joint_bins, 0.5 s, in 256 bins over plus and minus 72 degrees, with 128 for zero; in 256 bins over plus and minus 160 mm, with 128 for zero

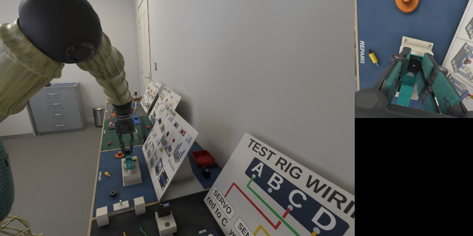R joints 136 32 43 119 -62 -60 -4, 624 -117 98, 0 -2 -100, 93 -38 1, 22. Torso joints 510. Camera 357 -850 520, 58 74 -34, 79 -61 1

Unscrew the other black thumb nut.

117 136 142 128 119 116 30 31 127
